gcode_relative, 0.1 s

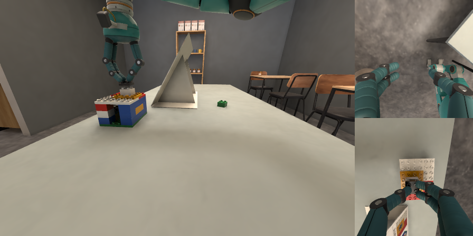R 597 -69 130, 1 6 -100, 48 87 6, 8, tips 0 -13 144, 12 12 146, -12 11 146. L 331 391 195, 0 0 -100, 0 -100 0, 60, tips 0 39 145, 12 -38 147, -12 -38 147. Base. Camera 171 -39 151, 85 -39 -35, -42 -91 0

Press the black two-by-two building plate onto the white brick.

T1 G91 G1 X0.1 Y-0.1 Z-1.6 A0.0 B0.0 C0.0 S0.0
